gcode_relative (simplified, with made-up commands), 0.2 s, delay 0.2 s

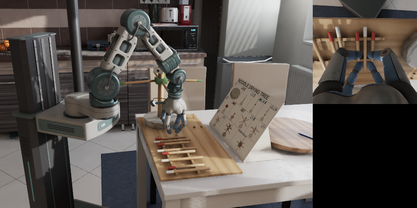R 415 175 844, -5 7 -100, 22 97 6, 27, tips 0 -24 157, 23 0 157, 0 23 157, -23 0 156. Base. Camera 816 -1087 1439, -34 88 -34, 93 36 1

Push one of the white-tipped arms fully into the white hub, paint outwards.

G91 G1 X-0.5 Y1.6 Z-15.2 A0.0 B0.0 C0.0 S15.6
M100 (thumb) 0.0 2.2 -0.3
M100 (index) -3.8 0.0 -0.8
M100 (middle) 0.0 -3.3 -0.8
M100 (ring) 3.4 0.0 -0.9
